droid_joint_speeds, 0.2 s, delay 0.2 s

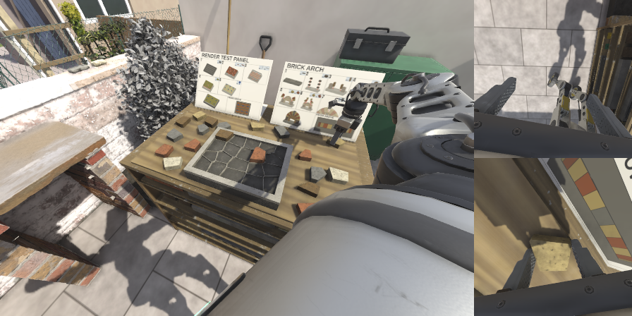R joints 70 79 -108 33 -59 68 120, 271 -733 38, 0 0 -100, 13 -99 0, 56. L joints 149 79 -119 107 -70 115 -131, 330 400 359, 0 0 -100, 33 -94 0, 110. Torso joints 445. Base. Head -37 47. Camera 103 -48 497, 54 -41 -73, -60 -80 0

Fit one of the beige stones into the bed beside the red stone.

[0.14, 0.10, 0.01, 0.18, -0.16, 0.02, 0.09, 0.58, 0.00, 0.01, 0.00, 0.00, 0.00, 0.00, -0.01, 0.00, 0.000, 0.000, 0.000, 0.00, 0.00, 0.00]
